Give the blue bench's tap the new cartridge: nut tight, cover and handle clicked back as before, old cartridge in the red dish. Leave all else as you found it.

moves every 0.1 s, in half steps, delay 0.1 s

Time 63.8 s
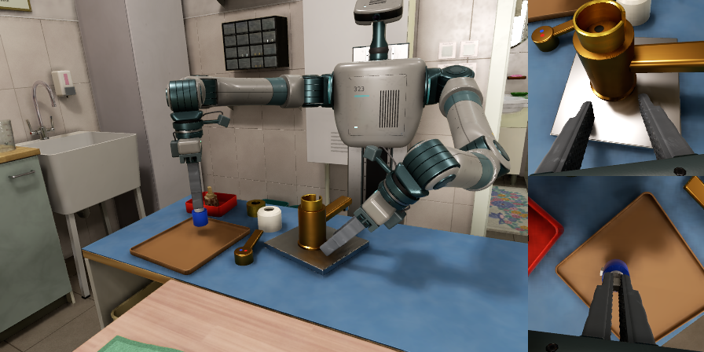C517 R451580457500600500512500401009e445517542 L526595423443573539556500583057e622564456

R608420455500548500500e546456440
R618426451500548500500e554454434
R623432449500550500500
R627438448501550498500
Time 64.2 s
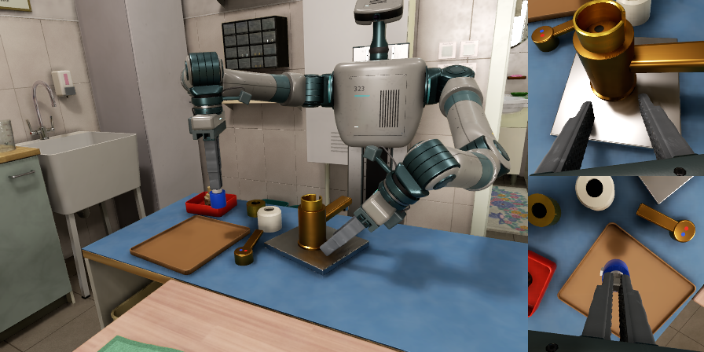C517 R466567450500600500487500401009e451509533 L526595423443573539556500583057e622564456

R630446447501550498500
R633452446500550500500
R635462445500550500500
R635470445500548500500
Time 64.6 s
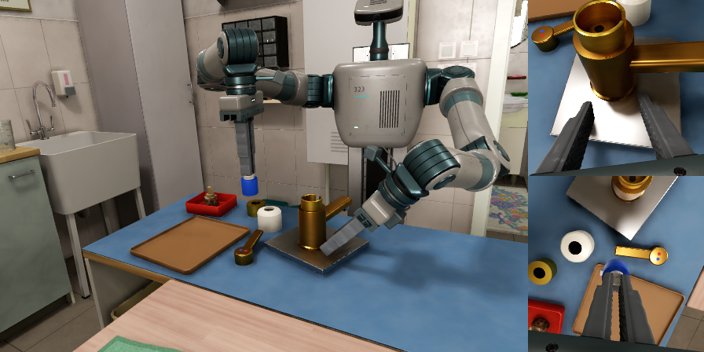C517 R486558442500600500460500408009e462503522 L526595423443573539556500583057e622564456

R631478445500546500500
R621486450498542499500
R598494460498536499500
R573502472498528499500
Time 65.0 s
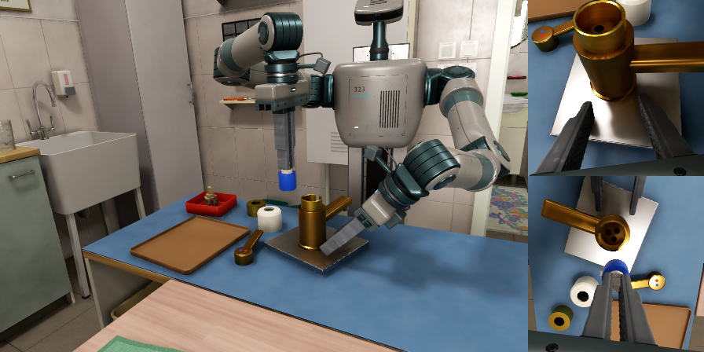C517 R507554433500600501438501422008e476500511 L526595423443573539556500583057e622564456

R544514481500522500500
R525524489500516500500
R510522495500510500500
hold
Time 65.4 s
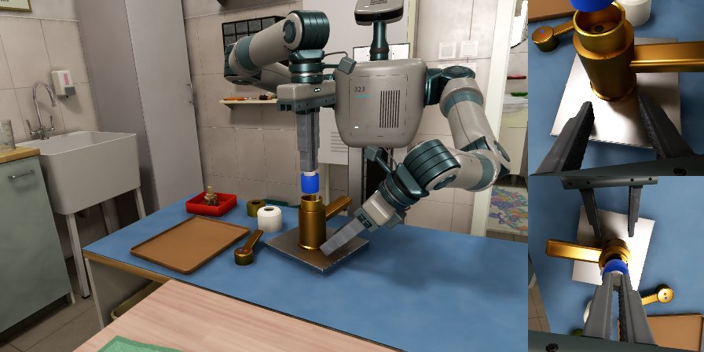C517 R516555429500600500428500431008e482500506 L526595423443573539556500583057e622564456

hold
hold
hold
hold
hold
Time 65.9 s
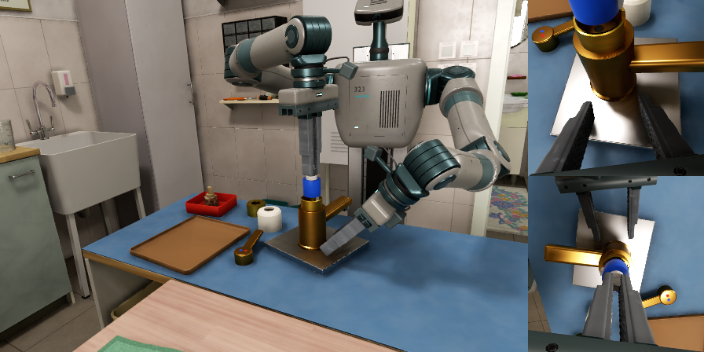C517 R517557429500600500426500433008e482501506 L526595423443573539556500583057e622564456

R497502501
hold
hold
R498500499
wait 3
R500506500
R500514500500502500500
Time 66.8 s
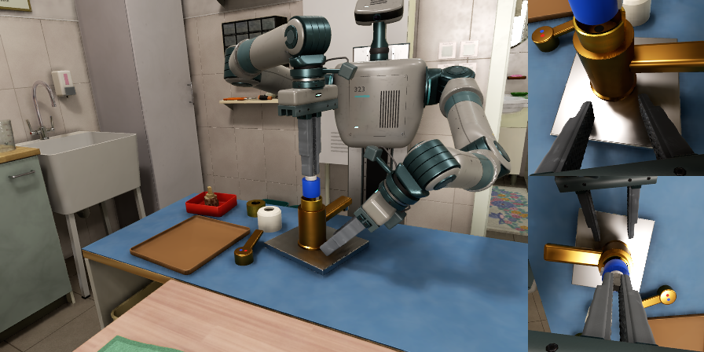C517 R517557429500600500426500433008e482501506 L526595423443573539556500583057e622564456

R500522500
R498526499
R500530500
R500532500
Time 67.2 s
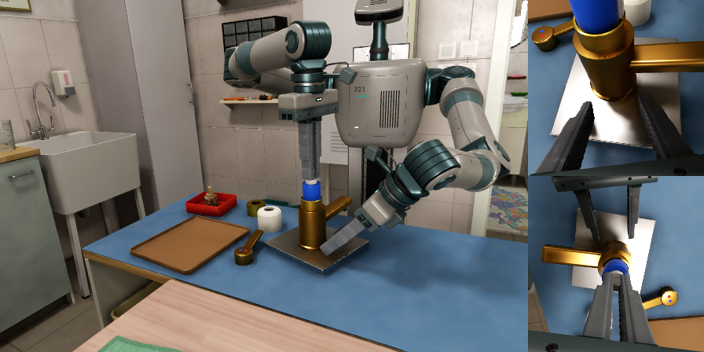C517 R517560429500600500426500433008e482502506 L526595423443573539556500583057e622564456

R500530500e499512497
R498526499e498508499
hold
hold
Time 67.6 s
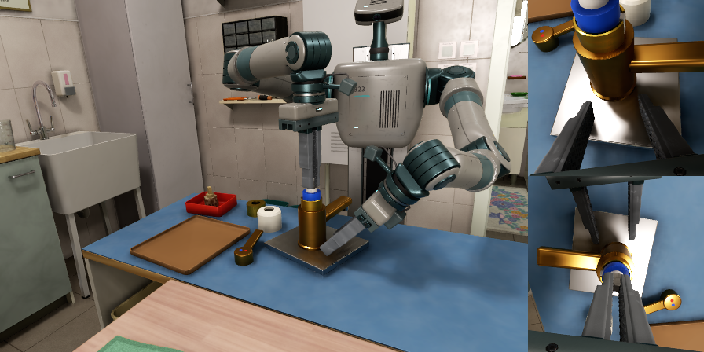C517 R517564429500600500425500433009e481504506 L526595423443573539556500583057e622564457

hold
hold
R498514499501500498540
R498514499501500498540
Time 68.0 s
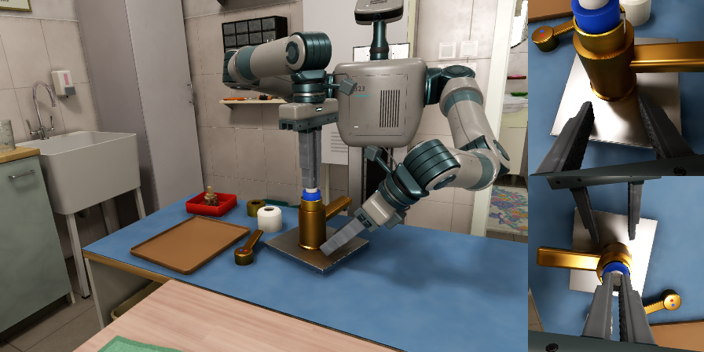C517 R517564429500600500425500433008e481503506 L526595423443573539556500583057e622564457

R500512500500500500540
R500500500500500500523
hold
hold
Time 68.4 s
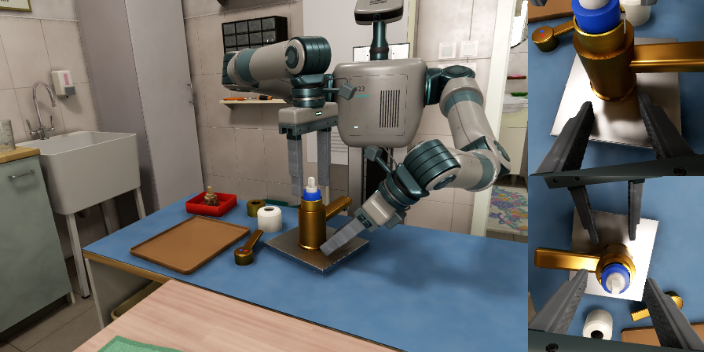C517 R517566429500600500425500433071e481504506 L526595423443573539556500583057e622564457

R500492500
R500478500
R497460503500492500500
R492446510500480500500
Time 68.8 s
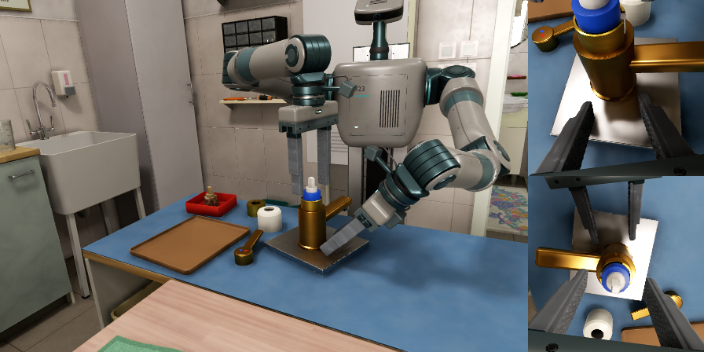C517 R517564429500600500425500433071e481504506 L526595423443573539556500583057e622564457

R483446526500466500500
R472462545500458500500
R459484564500454500500
R450502578500452500500
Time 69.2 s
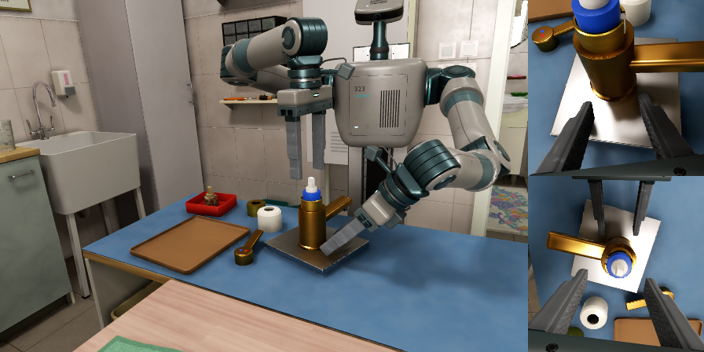C517 R515557433500600500436500423071e478500509 L526595423443572539556500583057e622564457

R447514588501450498500
R446524589501450498500
R449530588503450499500
R449536586502450501500
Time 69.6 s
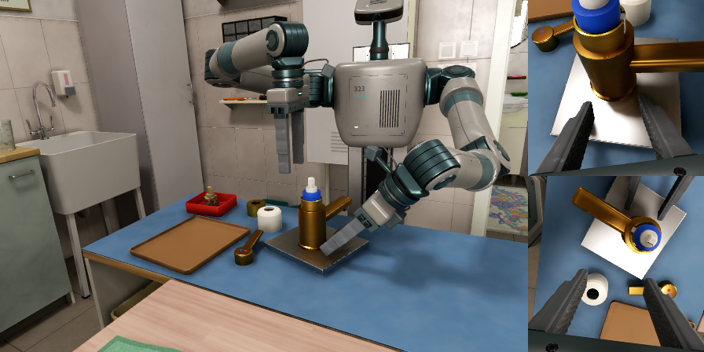C517 R507558446500600499459499409071e465501519 L526595423443573539556500583057e622564457

R451542583502450501500
R451548581502450501500
R452554579503450499500
R455558577503450499500
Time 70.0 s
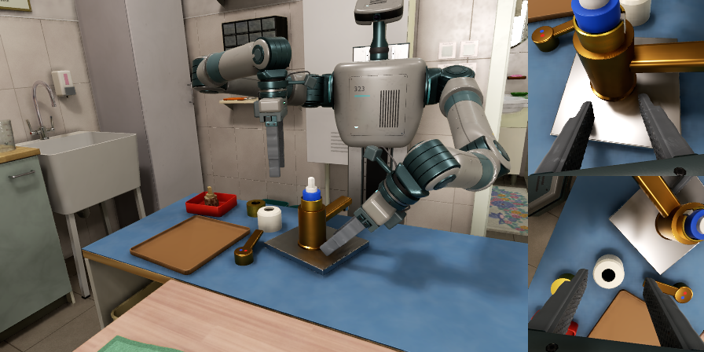C517 R499564459500600499486499401071e454506531 L526595423443573539556500583057e622564457

R455564576503450499500e448538571
R458568574500452500500e452536572
R458570572500452500500
R458572572502452501500
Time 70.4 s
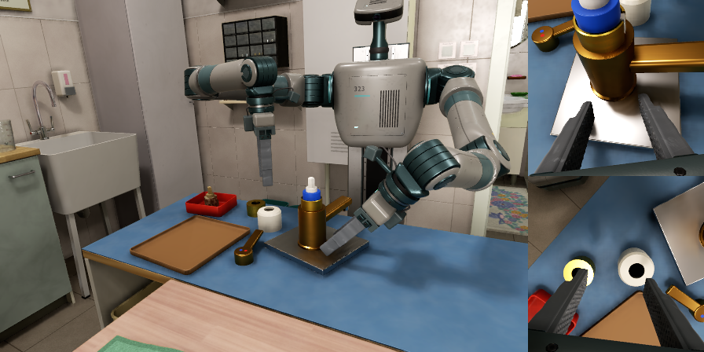C517 R492574471500600500513499401071e445512542 L526595423443573539556500583057e622564456

R464566564502454501500
R470560551502460501500
R480552535500468500500
R488546521500476500500
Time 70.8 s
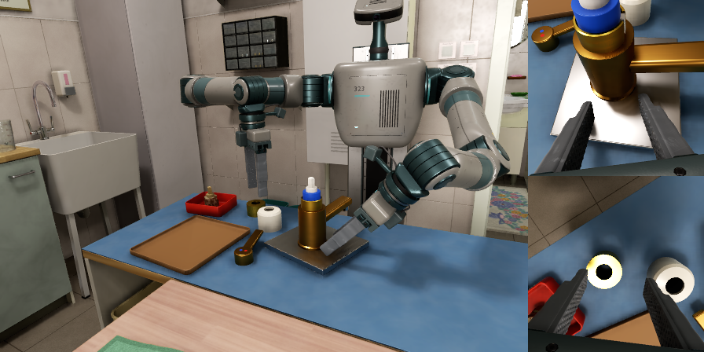C517 R486584482500600500538500408071e440518553 L526595423443573539556500583057e622564457

R494534513500482500500
R498522506
hold
hold
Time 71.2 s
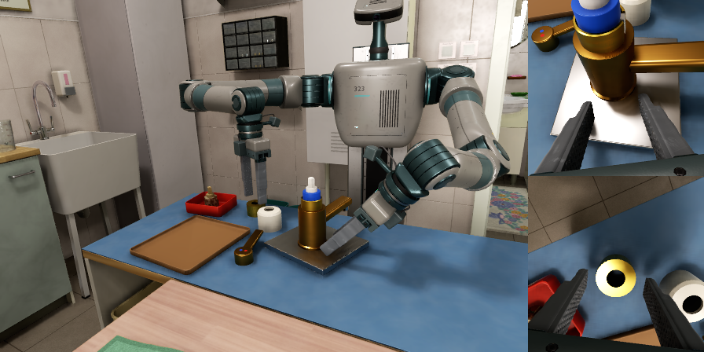C517 R484591485500600500549500413071e438522556 L526595423443573539556500583057e622564456

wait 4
R501498496
hold
hold
hold
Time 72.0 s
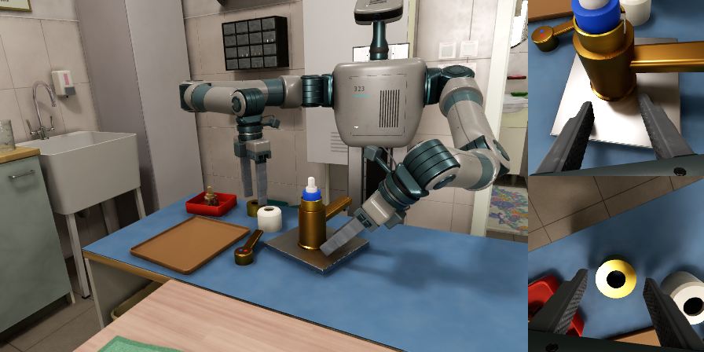C517 R484591485500600500549500413071e438522556 L526595423443573539556500583057e622564456

R503510499
R502522501
R502536501
R500542500
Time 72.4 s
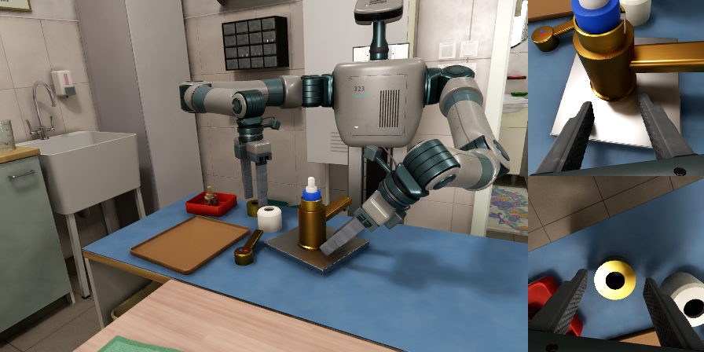C517 R485593485500600500549500413071e438522556 L526595423443573539556500583057e622564456

R500540500
R501532498
R501520498
R501512498
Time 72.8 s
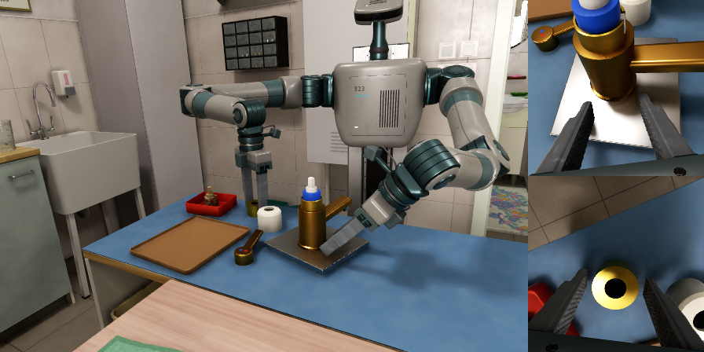C517 R485599485500600500549500413071e438525556 L526595423443573539556500583057e622564456

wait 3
R500500500500500500460
R500500500500500500460
R500500500502500501460
hold
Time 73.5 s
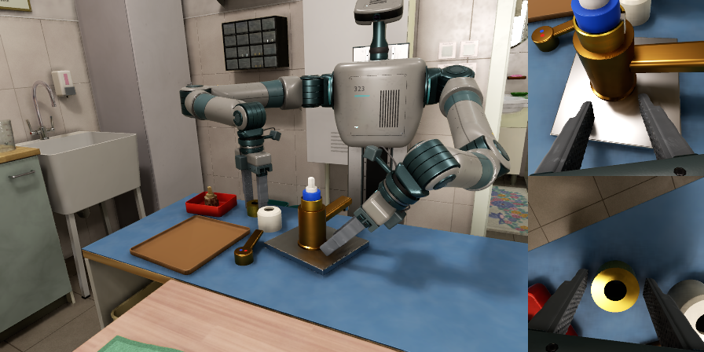C517 R485600485500600500549500413071e438526556 L526595423443573539556500583057e622564456

hold
R501500498500500500460
R501500498500500500490
R501500498500500500490
R501496498500500500490
R501484498500498500500
R503466497500494500500
